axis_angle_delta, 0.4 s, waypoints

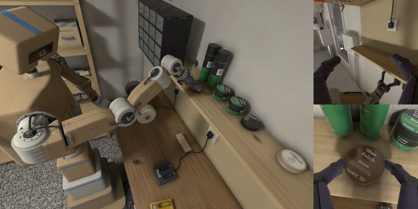R 708 -151 502, 74 6 -67, 9 -100 1, 69, tips 0 -45 146, 0 40 147. L 397 -39 235, 60 -80 0, 80 60 0, 98, tips 0 58 146, 0 -57 146. Camera 246 -656 958, 32 66 -68, 92 -38 7

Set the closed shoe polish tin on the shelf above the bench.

right position: 0.0 0.0 0.0; rotation: -0.30 0.95 0.09 0.5; gripper: 7.6; thumb: 0.0 -0.5 0.0; index: 0.0 0.5 0.0
left position: 0.0 0.0 0.0; gripper: 9.9; thumb: 0.0 0.0 0.0; index: 0.0 -0.1 0.0
